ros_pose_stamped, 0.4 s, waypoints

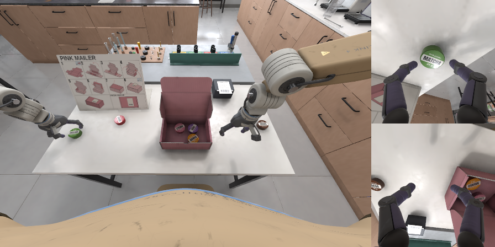R 358 -203 129, 10 1 -99, -16 99 0, 75, tips 0 -46 146, 0 45 147. L 415 594 38, 20 16 -97, -62 78 0, 68, tips 0 43 146, 0 -42 146. Base. Head 0 56. Camera 92 2 593, 56 0 -83, 0 -100 0
right_pose: {position: {x: 0.3576, y: -0.2031, z: 0.1293}, orientation: {x: -0.082, y: 0.995, z: 0.002, w: 0.052}}
right_gripper: {position: 0.0752}
right_thumb: {thumb_x: 0.0000, thumb_y: -0.0463, thumb_z: 0.1458}
right_index: {index_x: 0.0000, index_y: 0.0455, index_z: 0.1465}
left_pose: {position: {x: 0.4146, y: 0.5937, z: 0.0375}, orientation: {x: -0.326, y: 0.937, z: 0.043, w: 0.119}}
left_gripper: {position: 0.0680}
left_thumb: {thumb_x: 0.0000, thumb_y: 0.0429, thumb_z: 0.1458}
left_index: {index_x: 0.0000, index_y: -0.0417, index_z: 0.1465}
base: {forward: 0.0000, left: 0.0000, turn_left: 0.000}
head: {pan: 0.002, tilt: 0.976}

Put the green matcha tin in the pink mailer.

right_pose: {position: {x: 0.3576, y: -0.2041, z: 0.1290}, orientation: {x: -0.082, y: 0.995, z: 0.004, w: 0.052}}
right_gripper: {position: 0.0754}
right_thumb: {thumb_x: 0.0000, thumb_y: -0.0465, thumb_z: 0.1459}
right_index: {index_x: 0.0000, index_y: 0.0457, index_z: 0.1464}
left_pose: {position: {x: 0.4172, y: 0.5955, z: 0.0196}, orientation: {x: -0.325, y: 0.937, z: 0.042, w: 0.121}}
left_gripper: {position: 0.0346}
left_thumb: {thumb_x: 0.0000, thumb_y: 0.0259, thumb_z: 0.1458}
left_index: {index_x: 0.0000, index_y: -0.0249, index_z: 0.1465}
base: {forward: 0.0001, left: 0.0001, turn_left: -0.001}
head: {pan: 0.002, tilt: 0.975}
